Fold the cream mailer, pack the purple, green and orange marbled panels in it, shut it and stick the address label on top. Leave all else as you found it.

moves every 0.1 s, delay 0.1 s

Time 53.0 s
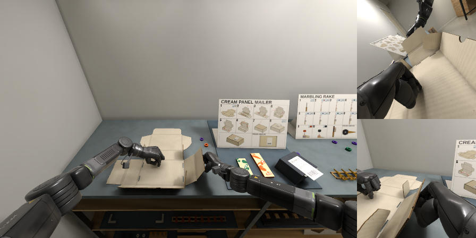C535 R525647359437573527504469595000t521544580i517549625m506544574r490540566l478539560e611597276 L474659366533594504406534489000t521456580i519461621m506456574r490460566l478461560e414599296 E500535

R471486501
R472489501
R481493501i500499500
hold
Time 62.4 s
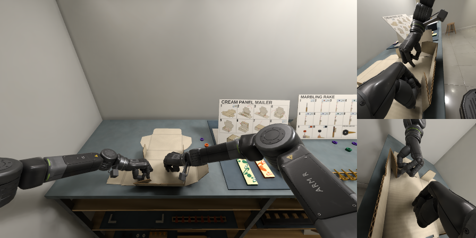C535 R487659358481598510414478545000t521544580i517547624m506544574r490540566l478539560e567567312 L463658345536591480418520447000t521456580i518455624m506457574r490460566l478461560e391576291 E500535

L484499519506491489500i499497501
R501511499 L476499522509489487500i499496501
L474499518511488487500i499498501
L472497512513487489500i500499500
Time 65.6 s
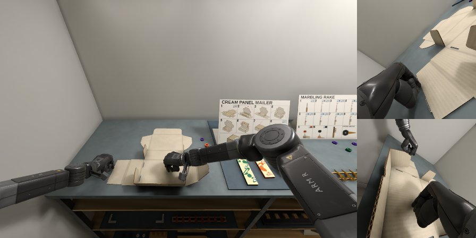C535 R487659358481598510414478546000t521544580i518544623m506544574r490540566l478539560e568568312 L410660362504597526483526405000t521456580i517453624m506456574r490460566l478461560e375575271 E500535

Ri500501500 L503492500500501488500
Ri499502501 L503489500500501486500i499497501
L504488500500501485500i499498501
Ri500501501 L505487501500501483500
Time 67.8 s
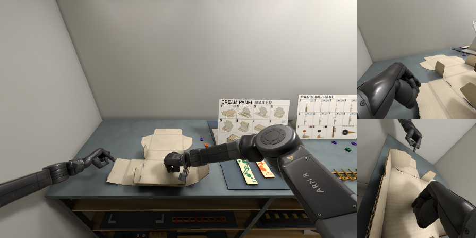C535 R487660358481598510414478546000t521543581i518543623m506544574r490540566l478539560e568568312 L414645362560576525500531405000t521456580i517451625m506457574r490460566l478461560e371577264 E500535

L479517501
Ri498512504 L487520501
Ri497513504 L497522501
L503524501
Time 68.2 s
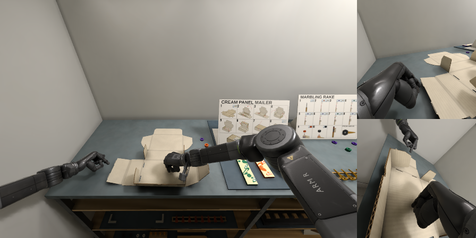C535 R487660358481598510414478546000t521543581i518543623m506544574r490540566l478539560e568568312 L406652362560576525500531405000t521456580i517453624m506457574r490460566l478461560e373581265 E500535

L505521501
L514514501500500499500
Ri497514504 L524506501500500498500
Ri497515504 L531501500
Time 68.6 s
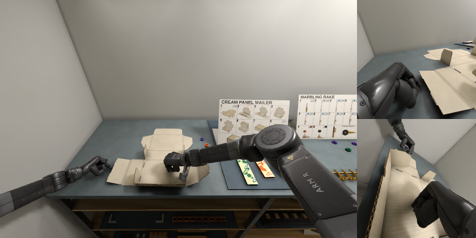C535 R487660358481598510414478546000t521544580i518543623m506544574r490540566l478539560e568568312 L408660362561576524500531405000t521456580i517453624m506457574r490460566l478461560e376586267 E500535

Ri497516504 L531500500499500499500
L532500500500500498500
L530499501
Ri497516504 L525490501500500499500
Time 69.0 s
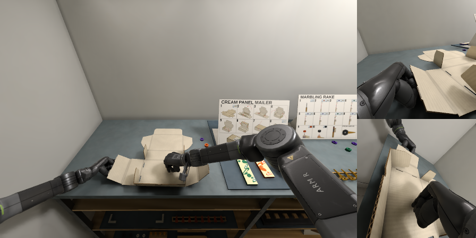C535 R487660358481598510414478546000t521543580i518544623m506544574r490540566l478539560e568568312 L419660362563574524501530405000t521456580i517453624m506457574r490460566l478461560e377589267 E500535

L518479501
Ri497517504 L515473501
R500512499i497518504 L516474501i500498501
L518476501
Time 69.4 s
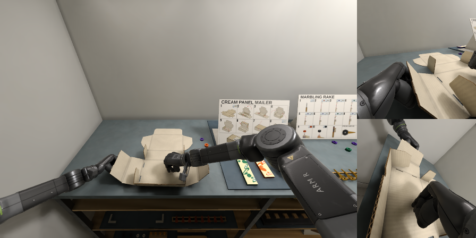C535 R487660358481598510414478546000t521543580i518544623m506544574r490540566l478539560e568568312 L428654362563574524501531405000t521456580i517453624m506457574r490460566l478461560e375587265 E500535

Ri497519505 L522478501
L524481501
Ri496521505 L527484501
Ri496523505 L529487501
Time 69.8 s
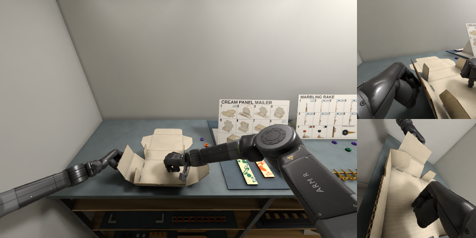C535 R487660358481598510414478546000t521544580i518544623m506544574r490540566l478539560e568568312 L435645362563574524501531405000t521456580i517452625m506456574r490460566l478461560e374584265 E500535

R501512499i496524505 L528489501
Ri496524505 L518494501i499499500
Ri496524505 L508497501
Li500501500
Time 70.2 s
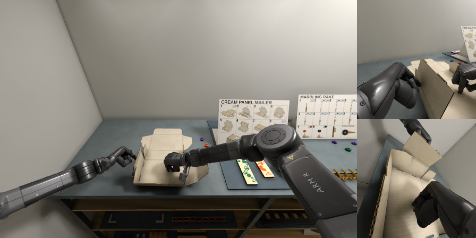C535 R487660358481598510414478546000t521544580i517548625m506544574r490540566l478539560e568568312 L445641361563574524501531405000t521456580i517451625m506456574r490460566l478461560e375585266 E500535

Li500502499
Li500503499
Ri497519504 Li500501500
L500501502
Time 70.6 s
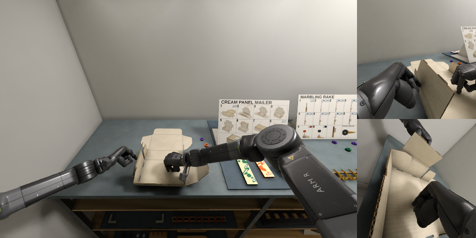C535 R487659358481598510414478545000t521544580i517548625m506544574r490540566l478539560e568568312 L445641361563574524501531405000t521456580i517452624m506457574r490460566l478461560e375586266 E500535

L500502503i500501500
Ri497520504 Li500499500
hold
Li499498501
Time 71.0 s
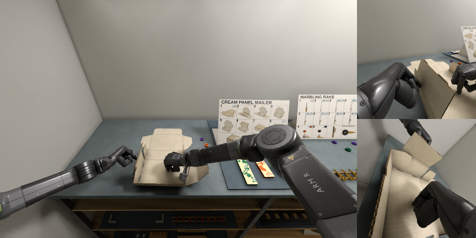C535 R487659358480598510414478545000t521544580i517548625m506544574r490540566l478539560e568568312 L445641362563574524501531405000t521456580i517454624m506457574r490460566l478461560e375586267 E500535

Ri497519504
Li499497501
Ri497518503
Ri497517503 L491501502
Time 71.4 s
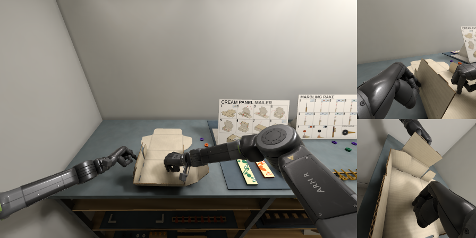C535 R487659358480598510414478545000t521544580i517549625m506544574r490540566l478539560e568568312 L445641362563574524501531405000t521456580i517452625m506456574r490460566l478461560e375586267 E500535

L473501502
Ri497514504 L456497502500500502500
Ri497512504 L451490501500500505500
Ri498511504 L455484502500501508500
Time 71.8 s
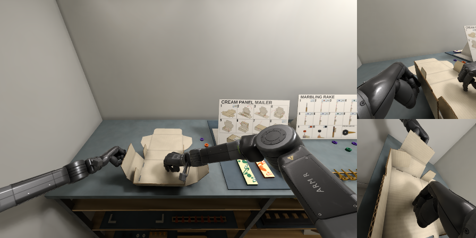C535 R487660358480598510414478545000t521544580i517549623m506544574r490540566l478539560e568568312 L434641362562575524500531405000t521456580i517451625m506456574r490460566l478461560e373581265 E500535

Ri498510503 L465480503501503511500i500501500
Ri498508503 L479480505503507513500
Ri498507503 L493481506504511514500
R502512498i499506502 L503483507505513514500
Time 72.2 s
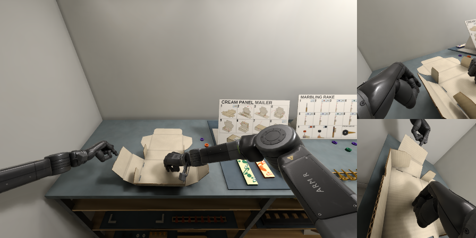C535 R487659358480598510414478546000t521544580i517547624m506544574r490540566l478539560e568568312 L421633363552582524490533406000t521456580i517452625m506456574r490460566l478461560e370566266 E500535

Ri499505501 L506484507505514514500
Ri498508502 L507484507505514514500
L506483507506514515500
Ri498508502 L507484506506514515500
